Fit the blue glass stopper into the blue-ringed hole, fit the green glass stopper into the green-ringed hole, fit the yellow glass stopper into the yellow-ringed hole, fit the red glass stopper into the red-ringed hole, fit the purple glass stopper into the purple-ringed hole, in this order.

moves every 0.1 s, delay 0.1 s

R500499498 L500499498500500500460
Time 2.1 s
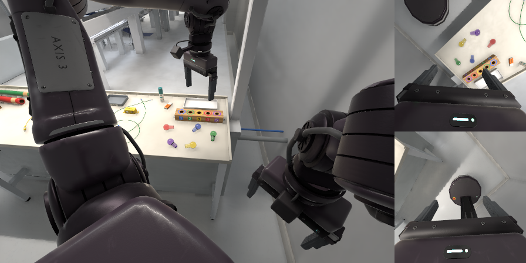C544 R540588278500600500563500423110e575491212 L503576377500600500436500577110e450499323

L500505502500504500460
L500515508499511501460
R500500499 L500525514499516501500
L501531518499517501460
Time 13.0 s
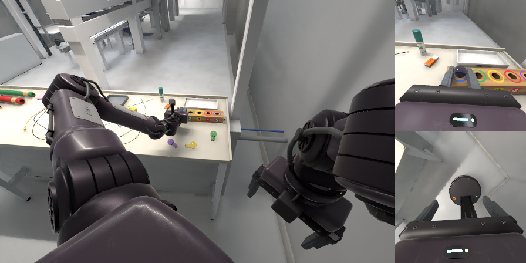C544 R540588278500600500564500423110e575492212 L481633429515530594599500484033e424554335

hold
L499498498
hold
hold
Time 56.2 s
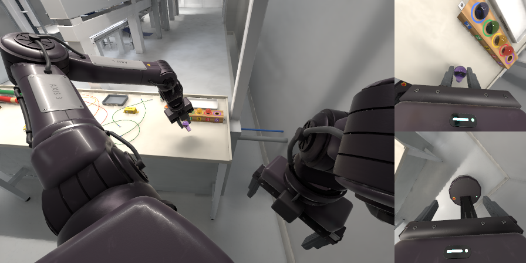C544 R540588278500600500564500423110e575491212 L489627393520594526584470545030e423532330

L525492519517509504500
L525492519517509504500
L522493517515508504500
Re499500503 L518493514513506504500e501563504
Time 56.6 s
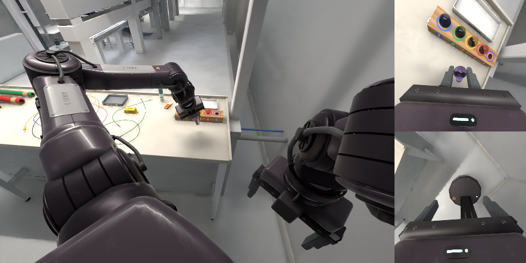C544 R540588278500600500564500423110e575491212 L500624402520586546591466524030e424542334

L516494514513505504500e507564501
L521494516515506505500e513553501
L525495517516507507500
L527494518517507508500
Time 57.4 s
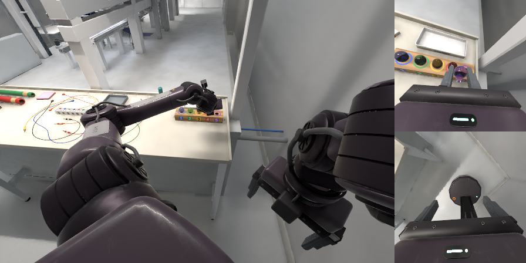C544 R540588278500600500564500423110e575492212 L521621419517562577598482493030e435578336

L517503512516504508500
L509504507513503507500
L503504502509502505500
hold
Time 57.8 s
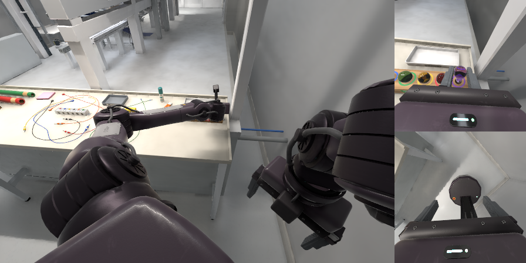C544 R540588278500600500564500423110e574491212 L528623425515546588599497485030e440580338

hold
L500498499501501500500
hold
hold
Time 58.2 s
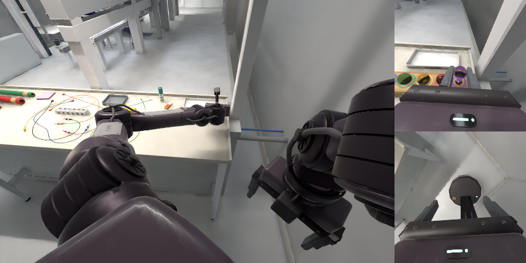C544 R540588278500600500564500423110e575492212 L528624425515543589599500484030e440579338

L500502499
L500505498
L500507498
L500508498
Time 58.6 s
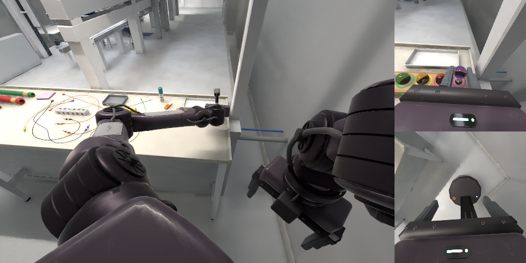C544 R540588278500600500564500423110e575492212 L528625425515542589599500483030e440580338

L500510498
L500512498
L499511499
L499508499
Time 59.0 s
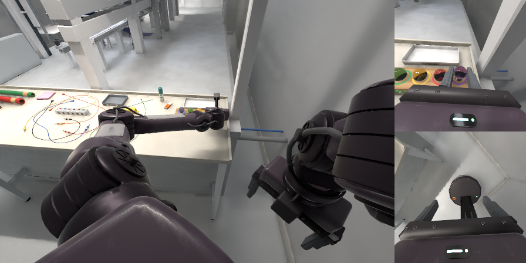C544 R540588278500600500564500423110e575492212 L528631425515542589599500483030e441581338

L500504498
hold
L500500499
hold
L500500499500500500515
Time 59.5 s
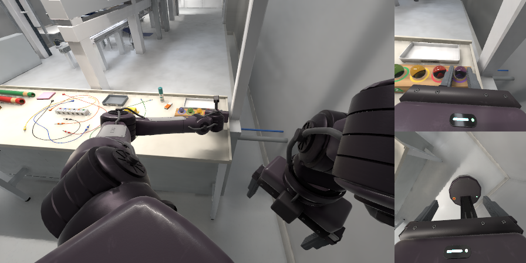C544 R540588278500600500564500423110e575492212 L528633425515542589599499483030e442582338

L500500499500500500508
hold
hold
L500496498
L499484493
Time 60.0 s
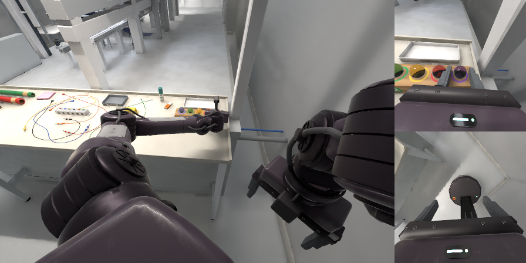C544 R540588278500600500564500423110e575492212 L528633425515542589599499483038e442582338

L497471488500500500522
L497465483
L496465479
L496466479
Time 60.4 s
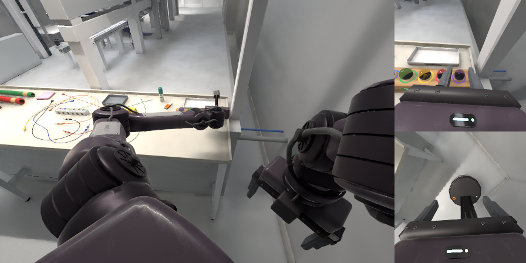C544 R540588278500600500564500423110e575492212 L528623420515542589599499483041e438578338

L497468480
L498475484
L498482489
L499491494
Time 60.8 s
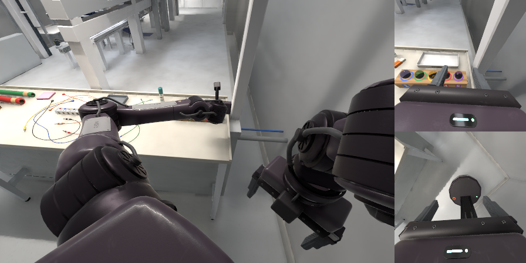C544 R540588278500600500564500423110e575492212 L526610412515542589599499483060e433573337

L499496497
hold
hold
hold
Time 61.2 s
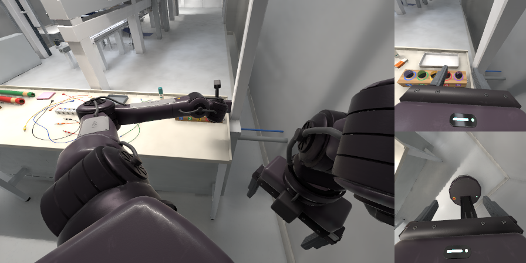C544 R540588278500600500564500423110e575492212 L526608411515542589599499483060e432572337

hold
L500499499
L501499499
hold
L500498499
hold
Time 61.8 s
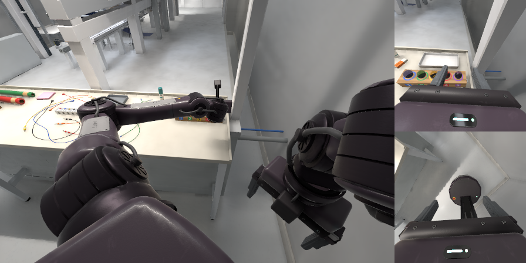C544 R540588278500600500564500423110e575492212 L526608411515542589599499483060e433573337

hold
hold
hold
hold
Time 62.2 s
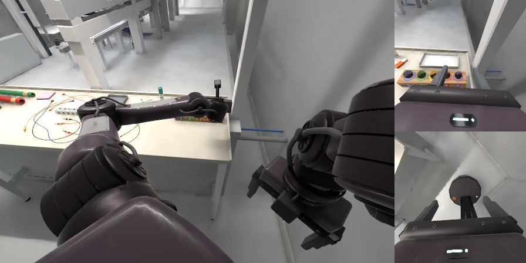C544 R540588278500600500564500423110e575492212 L526608411515542589599499483060e433573337

hold
hold
hold
hold
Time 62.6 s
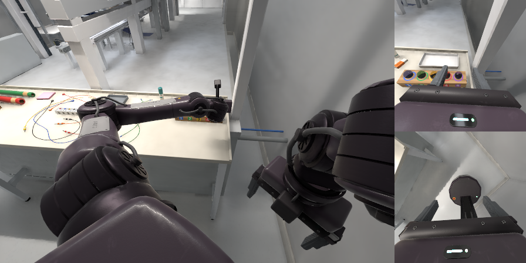C544 R540588278500600500564500423110e575492212 L526608411515542589599499483060e433573337

done
